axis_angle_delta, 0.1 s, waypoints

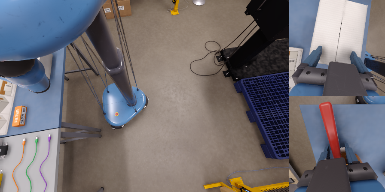R 445 -579 870, 0 0 -100, -14 99 0, 50. L 532 -154 982, -3 -52 -86, -100 5 0, 94. Base. Camera -240 488 1692, -3 -33 -94, -98 20 -4

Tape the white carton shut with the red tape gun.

right position: 0.2 0.0 -0.1; rotation: 0.50 -0.05 0.86 0.6; gripper: 1.0
left position: 0.1 0.0 -1.1; rotation: 0.97 -0.06 0.23 1.1; gripper: 9.4
base: 0.0 -0.1 0.0
